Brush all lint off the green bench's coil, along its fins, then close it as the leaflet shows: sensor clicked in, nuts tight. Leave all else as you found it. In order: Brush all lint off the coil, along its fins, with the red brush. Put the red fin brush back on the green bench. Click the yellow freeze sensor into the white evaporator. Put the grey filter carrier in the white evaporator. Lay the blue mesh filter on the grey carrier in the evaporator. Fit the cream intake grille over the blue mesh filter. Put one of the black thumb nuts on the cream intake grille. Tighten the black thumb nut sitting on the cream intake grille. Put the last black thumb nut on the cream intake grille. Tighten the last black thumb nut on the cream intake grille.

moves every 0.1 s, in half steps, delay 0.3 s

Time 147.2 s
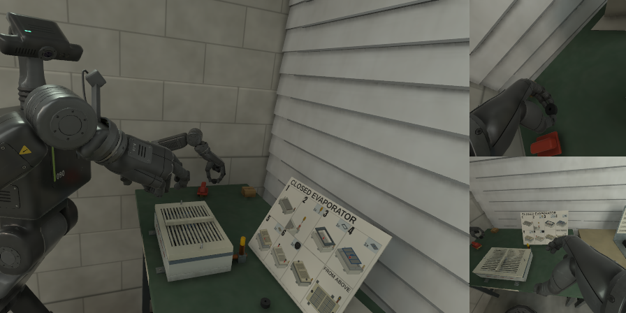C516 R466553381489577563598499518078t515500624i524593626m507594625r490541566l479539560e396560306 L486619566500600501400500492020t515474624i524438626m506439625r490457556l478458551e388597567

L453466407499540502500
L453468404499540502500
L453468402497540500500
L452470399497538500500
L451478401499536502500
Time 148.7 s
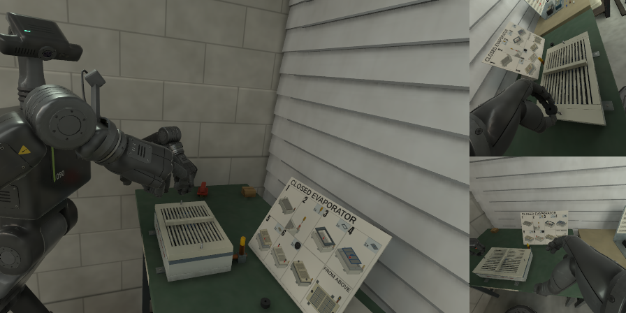C516 R466553381489577563598499518078t515500624i524593626m507594625r490541566l479539560e396560306 L460613513500600500421500561020t515474624i524438626m506439625r490457556l478458551e383598567

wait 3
L502500501
hold
L502500501
hold
hold
L502502501
L502506501
L502510501
L502510501
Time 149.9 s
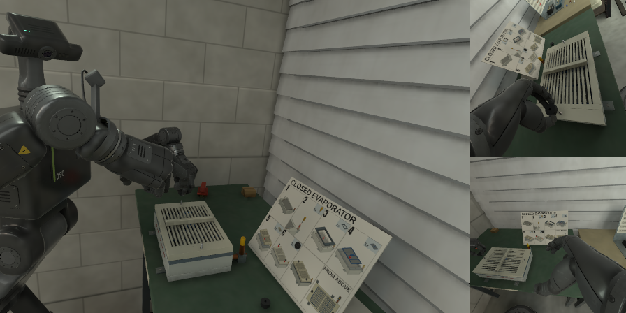C516 R466553381489577563598499518078t515500624i524593626m507594625r490541566l479539560e396560306 L460614513500600500421500561020t515474624i524438626m506439625r490457556l478458551e383598567

L502510501t502486497i498510497
L502510501
L502512501
L500512500
L500512500
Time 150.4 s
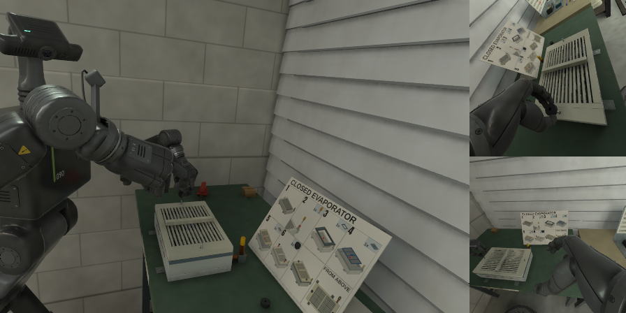C516 R466553381489577563598499518078t515500624i524593626m507594625r490541566l479539560e396560306 L460616513500600500421500561020t515474624i524438626m506440625r490457556l478458551e382599566

L500510500
L502510501
L502512501
L500512500
L500512500
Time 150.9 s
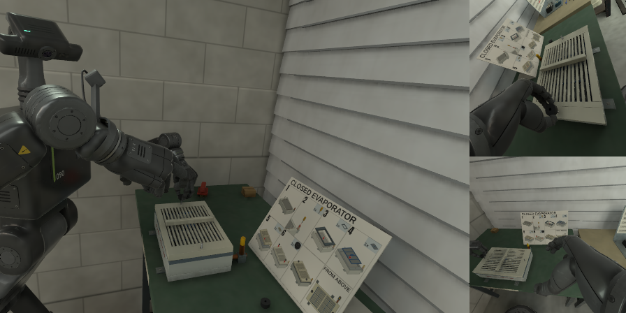C516 R466553381489577563598499518078t515500624i524593626m507594625r490541566l479539560e396560306 L460619513500600500421500561020t515474624i524438626m506440625r490457556l478458551e381600566

L500512500
L502512501
L502508501
hold
L500500500
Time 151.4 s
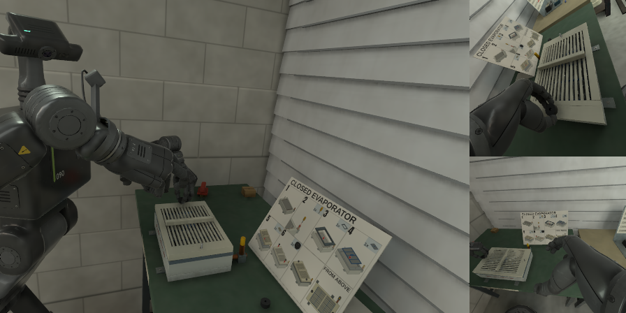C516 R466553381489577563598499518078t515500624i524593626m507594625r490541566l479539560e396560306 L460623513500600500421500561020t515474624i524438626m506440625r490457556l478458551e380602565

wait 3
Lt501485496m500504498
hold
L500500503t500490498i499506498m500503499
Lt500498500i500502500m500501500
Lt500501500i500499500m500499500
Lt500502500i500499500m500499500
Lt500502500i500498500m500498500
Lt500502500i500498500m500498500
Lt500506500i499491500m500490500r500501502l500501501
Lt500504500i499492499r501503503l501503503
Lt500501500r500502506l501502505
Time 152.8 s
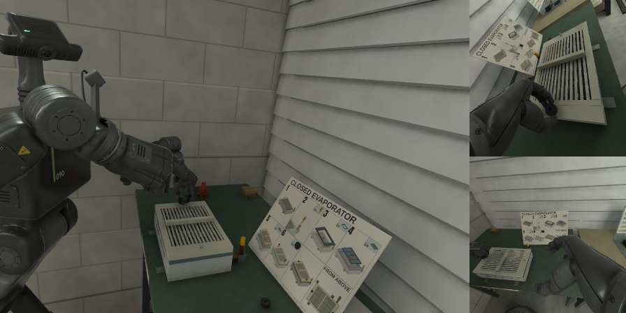C516 R466553381489577563598499518078t515500624i524593626m507594625r490541566l479539560e396560306 L460623513500600500421500561025t515476625i524435626m506437626r490457556l478458551e380602565

Lr500501504l500501503
L502498504r500500503l500500502
L504498518r500500502l500500502
L507498532i500501500r500500502
L502500538r500500502
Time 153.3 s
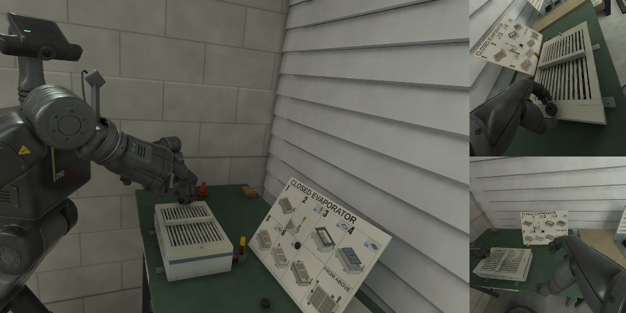C516 R466553381489577563598499518078t515500624i524593626m507594625r490541566l479539560e396560306 L460623513500600500421500561037t515479625i523427625m506428626r490460561l478461555e379601565

L493500530r500500502l501500502
L480500498r500500502
L467498467r500500502
L457500447500502500500i501503500l500500501
L464500447i501508500l500500501
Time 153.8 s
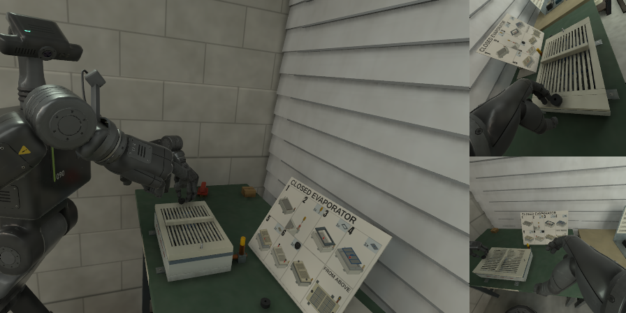C516 R466553381489577563598499518078t515500624i524593626m507594625r490541566l479539560e396560306 L460623520500600500421500561037t515479625i523426625m506428626r490460564l479461558e375600566

L502502450i501508500
L544500470i500502500m501507499
L566498515i500499500m500502499
L553500556
L512500573m500499500e472482515
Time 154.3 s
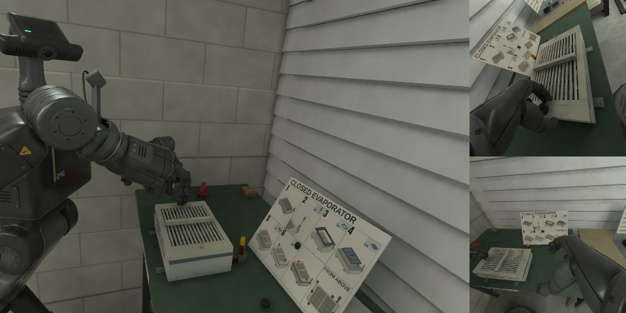C516 R466552381489577563598499518078t515500624i524593626m507594625r490541566l479539560e396560306 L457623509500600500421500562036t515479625i524429626m506427626r490460566l479461559e380602564

L475500556t495493499e445486512
L456500510
L457498471t500499500
L456500448
L465500445i501509499
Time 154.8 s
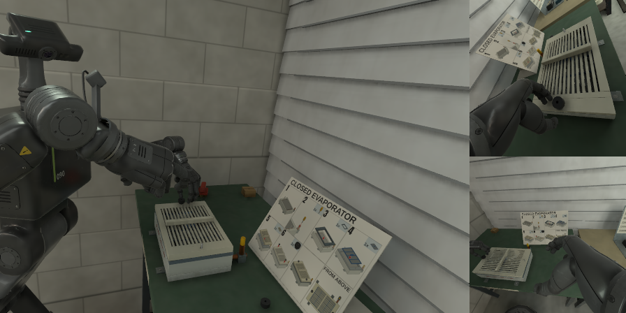C516 R467553381489577563598500518078t515500624i524593626m507594625r490541566l479539560e396560306 L461623520500600500421500562037t515479625i524427626m506428625r490460566l479461559e375599566

L502500450i500509499m501505499
L544498470i500502500m501507499
L564500517
L553500556m500501500
L513500571i500499500m499499500e472482515
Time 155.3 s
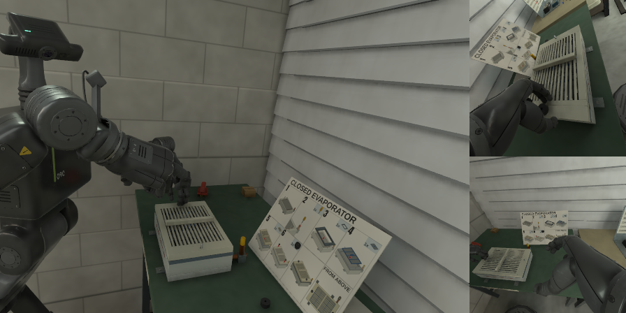C516 R466553381489577563598499518078t515500624i524593626m507594625r490541566l479539560e396560306 L457623509501600500421500562036t515479625i524429625m506427626r490460566l479461559e380601565

L476500554t495494499e446486513
L456500510m500499500
L457498471
L456500448t501500500
L465500445t501501500i501509499
